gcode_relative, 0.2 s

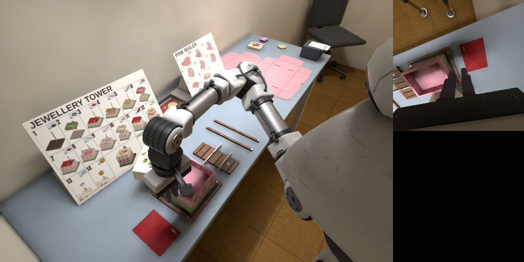R 443 284 953, -1 -1 -100, -27 96 -1, 14. Base. Camera 112 413 1525, 62 -38 -69, -51 -86 1

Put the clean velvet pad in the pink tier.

G91 G1 X-17.7 Y11.3 Z-39.4 A0.0 B0.2 C2.5 S13.7
